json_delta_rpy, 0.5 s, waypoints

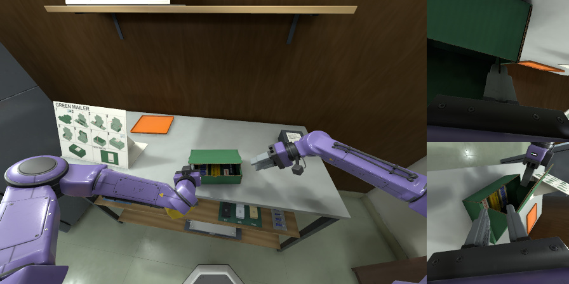R 479 -168 163, 5 81 -59, 4 59 81, 31. L 511 99 100, 89 2 -46, -6 99 -8, 2. Base. Head 0 44. Camera 132 0 620, 72 0 -69, 0 -100 0

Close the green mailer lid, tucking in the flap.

{"right": {"position": {"x": -3.8, "y": 9.3, "z": 10.3}, "rotation": {"roll": 17.3, "pitch": 15.0, "yaw": -0.9}}, "left": {"position": {"x": 0.0, "y": 0.9, "z": -1.2}, "rotation": {"roll": 0.3, "pitch": 1.1, "yaw": 0.0}, "grip": 0.00}, "base": {"forward": 0.0, "left": 0.0, "turn_left": 0.1}, "head": {"pan": 1.0, "tilt": 0.0}}
